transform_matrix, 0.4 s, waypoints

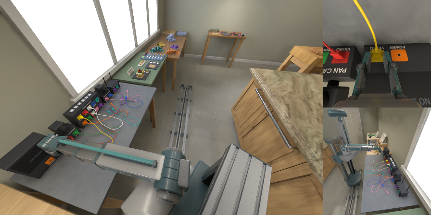R 731 348 62, 44 22 -87, -44 90 0, 28. Base. Camera 7 109 805, 45 -52 -73, -76 -65 0
matrix: -0.779 -0.443 0.444 0.731 -0.383 0.896 0.223 0.348 -0.496 0.003 -0.868 0.062; gripper: 0.028
base: 0.000 0.000 0.000

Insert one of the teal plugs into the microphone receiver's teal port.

matrix: -0.795 -0.403 0.454 0.727 -0.348 0.915 0.203 0.284 -0.497 0.003 -0.868 0.129
